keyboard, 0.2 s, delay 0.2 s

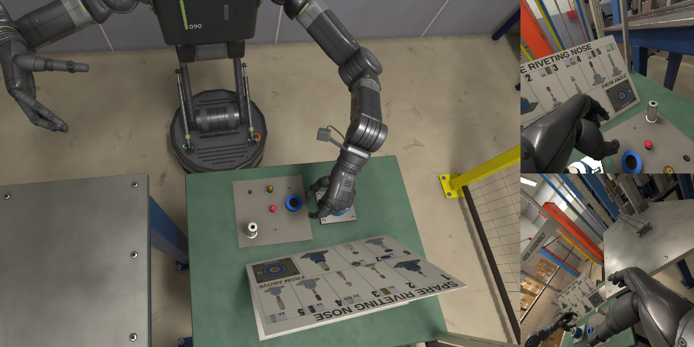R -315 525 344, 95 24 -19, -23 13 -97, 96, tips 15 -12 123, 21 106 124, 4 106 125, -13 107 122, -28 104 102. L 188 770 209, -41 91 -10, 0 11 99, 26, tips 15 -18 124, 15 -74 126, 6 -44 74, -10 -40 66, -21 -39 60. Base. Camera 911, 7 93 35, 100 -7 0

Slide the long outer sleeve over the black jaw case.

L> a24 f9 s7 q6 j5 index 0 -1 0 little -1 0 0
